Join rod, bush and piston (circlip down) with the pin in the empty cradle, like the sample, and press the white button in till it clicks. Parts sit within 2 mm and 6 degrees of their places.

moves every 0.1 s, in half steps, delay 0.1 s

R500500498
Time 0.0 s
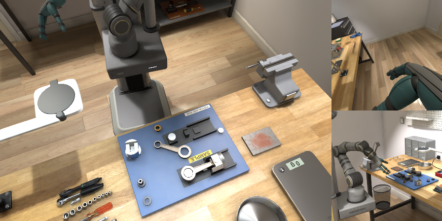C559 R404616393515560421408538512081t513490603i518589604m503590605e487600468

B502503500
B507512500
B514523500
B521534500
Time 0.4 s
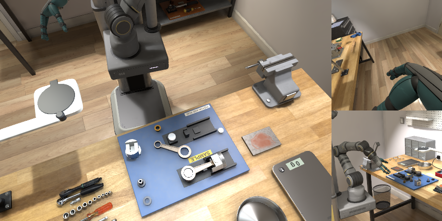C559 R407616392515560421408538512081t513490603i518589604m503590605e489600468

B526543500
B530549500
B532553500
B533553499
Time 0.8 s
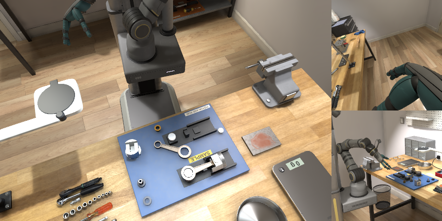C559 R429616385515560421408538512081t513490603i518589604m503590605e509600461

B531551499
B528546500
R496500498 B523539500
B518529500
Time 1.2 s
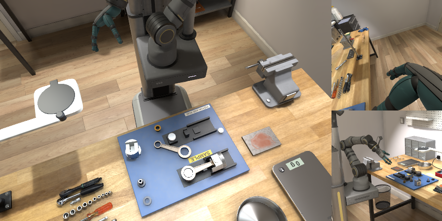C559 R453616378514560421408538512081t513490603i518589604m503590605e533600453

B511518500
hold
hold
hold
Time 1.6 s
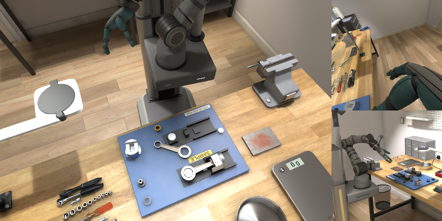C559 R460616375514560421408538512081t513490603i518589604m503590605e543600450

hold
hold
R498494498
R498480498e500482500
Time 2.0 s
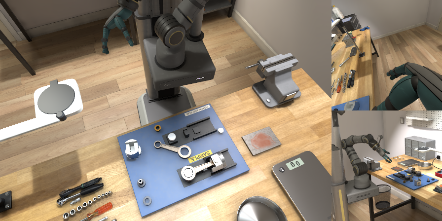C559 R460616375514560421408538512081t513490603i518589604m503590605e543600450

R498462498e500464500
R500446498e500448500
R500438498e500442498
R500438498e498442498
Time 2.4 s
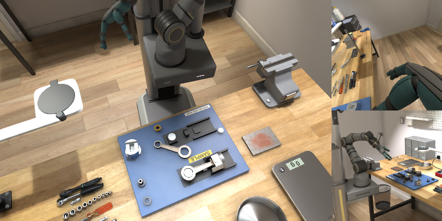C559 R460609375514560421408538512081t513490603i518589604m503590605e542596450

R498446496e500444500
R498464496e500454502
hold
hold
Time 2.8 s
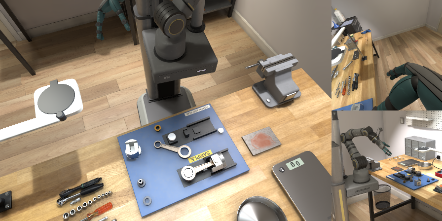C559 R459601375514560421408538512081t513490603i518589604m503590605e542587450

R500498498
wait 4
Ri501500500m501500500
Ri502500500
Rm502500500
hold
hold
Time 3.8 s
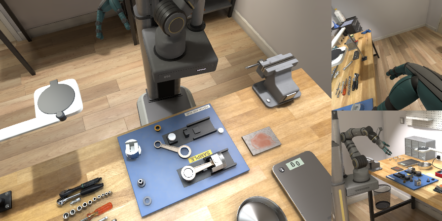C559 R460601375514560421408538512081t513490603i520589604m505590605e542585450

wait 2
R506490479502490504500t500503501i500494501m500497500
R516478458505480510500t500508501i500492501m500491500e485484496
R525468433506470515500t500510501m500490500e481476488
R532464418506462519500t500505500i500495500m500495500e476472482
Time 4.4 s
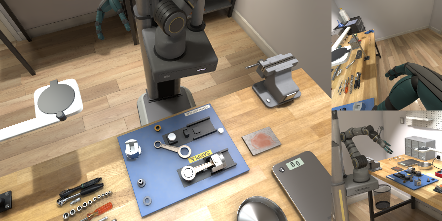C559 R461599372518562423407535507075t513495605i520582605m505584605e541584450

R537466410508458521500i500499500e472470479
R540470405509456523500t500507501i500495500m500496500e469470475
R544480403509456523500t500502500i500499500m500498500e467470477
R546488403509454523500t500506500i500497500m500497500
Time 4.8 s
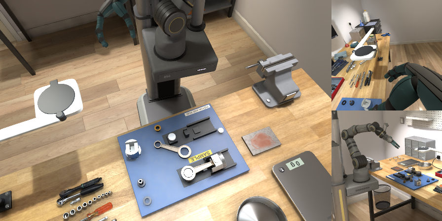C559 R467594358526568432404523486064t513501605i520578605m505579605e537580447

R550498404508454521500t500498500i500501500m500501500
R552510406506456521500m500501500
R553522410506456521500t500497500m500501500
R553534414507456523500
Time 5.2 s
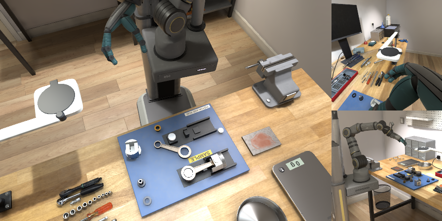C559 R475594345533574442407514466064t513501605i520578605m505579605e530574443

R554546422509456523500
R553556428509456523500
R554566436508456521500
R550574442508454521500
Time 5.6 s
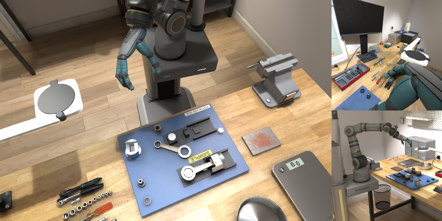C559 R485602331536582456419503441066t513500605i520578605m505579605e522570440

R549580449508454521500
R547584453508456521500
R546586459509456523500
R544590463509456523500
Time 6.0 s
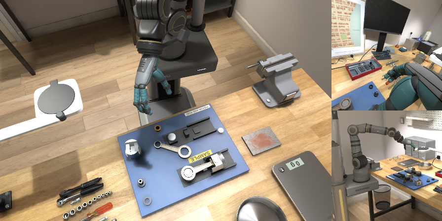C559 R493615323535589469436498423066t513500605i520578605m505579605e514567435

R543592467509456523500
R539594472508456521500
R540596476508456521500
R538596478508456521500
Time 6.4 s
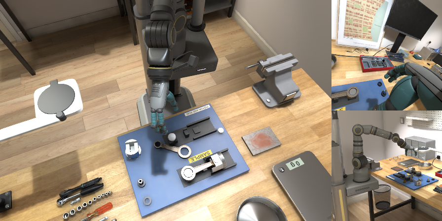C559 R500631318529594482458495409066t513500605i520578605m505579605e505566427

R538596480508456521500
R538598482508454521500
R537598484509456523500
R533596488508458521500
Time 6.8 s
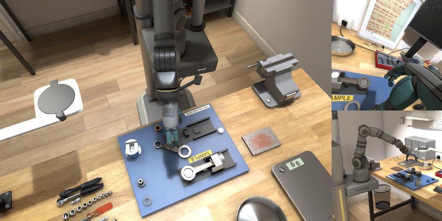C559 R505645316521597492479496402066t513500605i520578605m505579605e496567416

R529586491506462519500
R523570493506468515500
R516546496
R508522497503490506500
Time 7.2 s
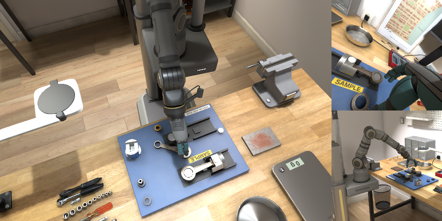C559 R510660314510599500504499400066t513500605i520578605m505579605e491571406

hold
R500502500
hold
hold
Ri500501500m500499500
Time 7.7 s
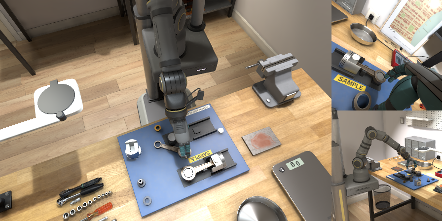C559 R510662314509600501506500400066t513500605i520578605m505579605e490572403

Rt500497500i498504500m499488498
Rt500494500i496507500m499472487
Rt500491499i494509499m499463468
Rt500493498i495506498m500473464
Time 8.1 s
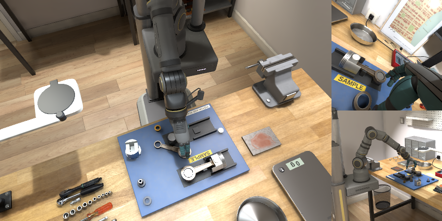C559 R510662314509600501506500400063t513495605i517585605m505557597e490572404

Rm501487475
Rt500498499m501496488
Rm501499494
Rt500499500
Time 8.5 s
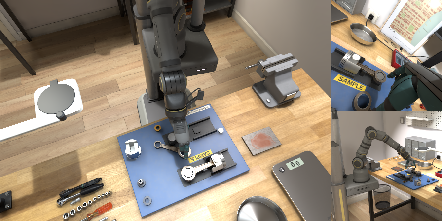C559 R510662314509600501506500400058t513490603i513586605m505537565e490572404

Rt500507501i500498500
R492502501500506498500t500513501i500492500
R484504504500514498500t500516501i500489500
R477510509500524496500t500513500
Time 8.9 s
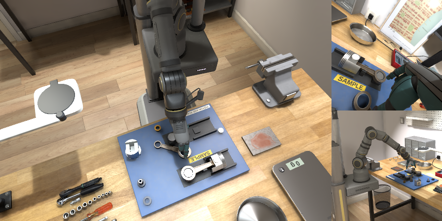C559 R510662314509600501505500400046t513499604i513579606m506537562e490571404

R473516509500534496500t500513500i500491499
R473520511499540494500t500513500i500489500
R473522509499540494500t500511500i500488500
R473520509498534496500t500502500i500497500
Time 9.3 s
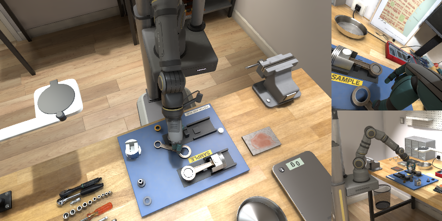C559 R506665316512599499486500401024t513515604i513566605m506537562e495571404

R475518509498526496500t501513497i501486497m500500498
R481514506500516498500t500501500i500497500m499500500
Rt500507499i500492499
R494502501500504500500t501517495i502483495m500500498
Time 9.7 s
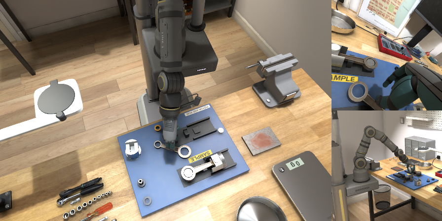C559 R502668317514599496473500404012t513522604i513557605m505537562e500571404

Rt500497501i500502501m500500501
Rm500500501
hold
hold
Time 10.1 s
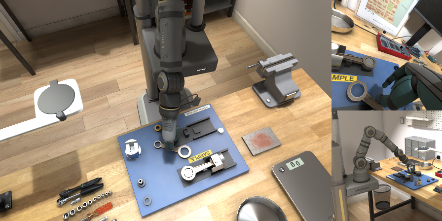C559 R502668317513599496472500404012t513522604i513556605m505537562e501571404

R504520498
R508542497
R512562497
R510568497
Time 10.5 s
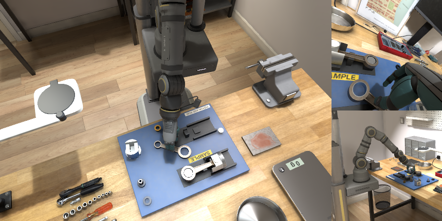C559 R503672317514599496472500404016t513519605i513558606m505537562e503571402

R508562499
R504550500
R502532500
hold
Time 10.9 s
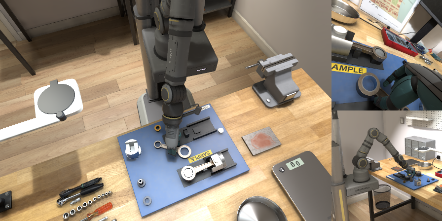C559 R504682317514599496472500404015t513520605i513558606m505537562e509576395

R498506500
Rt499499500
Rt498498500
hold
hold
Rt497497500
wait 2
Rt498505500i499494500
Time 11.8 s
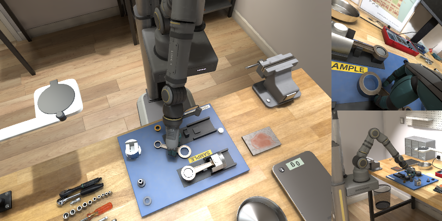C559 R504683317513599496471500404014t514521604i513558606m505537562e510577394

Rt499505500i500494500
Rt499505500i500493500
R498502500t499499500i501493500
Rt499503499i500494498
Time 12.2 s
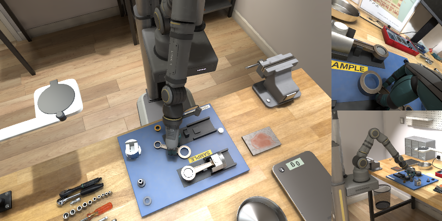C559 R504683317513599496472500404008t514524605i513553606m505537562e511577394

Rt500510497i502489496m500500498
Rt501517495i503485494m500500497
Rt501517494i503485494
R500492500500502500500i502484494m500500497
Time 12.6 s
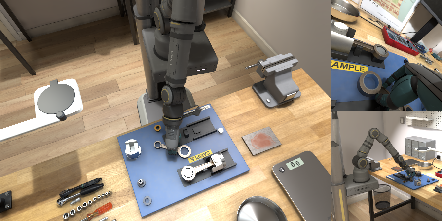C559 R504683317513599496472500404006t514525604i514551606m505537560e511577394

R500478498500508500500
R500466498500516500500t500511497i501488496m500500497
R500462500500528500500t500507499i501493498
R500462500500538500500m500500497
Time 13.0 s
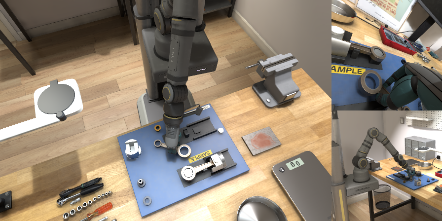C559 R504681317513599496468500405006t514525604i513551606m505537558e512576396

R500464500500546500500t500510497i501491497
R500466500498548500500t502512496i502489496m500500498
R500468500498550500500t503514496i502487496m500500498e555510524
R500470500498550500500t503515496i502486495
